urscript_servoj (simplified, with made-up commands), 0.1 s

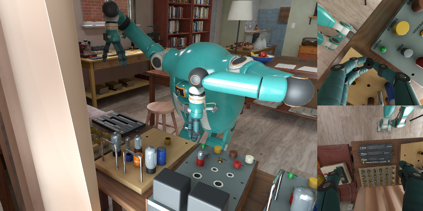R joints 18 128 37 111 133 -98 -46, 363 -299 321, 0 0 -100, 0 100 0, 126, tips 0 -75 146, 12 74 147, -12 74 147. L joints 92 77 -58 133 -85 90 119, 377 192 92, -3 -2 -100, 76 65 -4, 11, tips 0 14 144, 12 -16 146, -12 -12 146. Torso joints 391. Base. Camera 1058 604 520, -70 -61 -36, -66 75 1
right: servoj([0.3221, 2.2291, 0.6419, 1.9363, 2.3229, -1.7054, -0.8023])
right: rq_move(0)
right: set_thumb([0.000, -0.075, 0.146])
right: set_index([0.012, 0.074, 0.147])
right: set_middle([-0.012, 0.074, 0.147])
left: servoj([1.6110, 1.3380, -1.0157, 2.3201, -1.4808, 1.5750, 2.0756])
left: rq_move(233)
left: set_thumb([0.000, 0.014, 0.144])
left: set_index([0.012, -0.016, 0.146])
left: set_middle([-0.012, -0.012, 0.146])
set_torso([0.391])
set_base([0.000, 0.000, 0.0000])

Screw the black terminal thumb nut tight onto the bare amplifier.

right: servoj([0.3229, 2.2289, 0.6421, 1.9358, 2.3228, -1.7064, -0.8024])
left: servoj([1.6183, 1.4910, -1.0075, 2.2795, -1.4045, 1.5403, 2.2079])
left: rq_move(255)
left: set_thumb([0.000, -0.016, 0.127])
left: set_index([0.012, 0.008, 0.134])
left: set_middle([-0.012, 0.011, 0.135])
set_base([0.000, 0.000, 0.0001])
